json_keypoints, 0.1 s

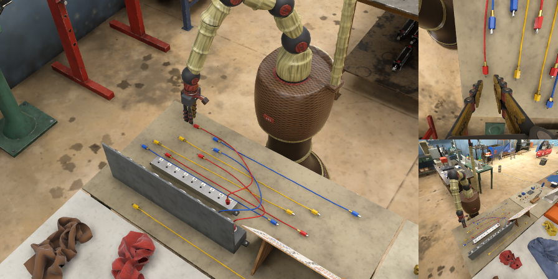R 460 -266 72, 2 -9 -100, 98 19 0, 28. Base. Camera 1509 977 1792, -44 -48 -76, -69 72 -6
{"arm": {"points": [458.2, -255.0, 191.6, 436.9, -270.7, 72.1, 483.8, -261.8, 72.1]}, "base": [0.0, 0.0, 0.000]}

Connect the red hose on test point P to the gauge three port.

{"arm": {"points": [454.4, -245.5, 184.7, 432.9, -261.3, 65.3, 479.8, -252.4, 65.3]}, "base": [0.0, 0.1, 0.000]}
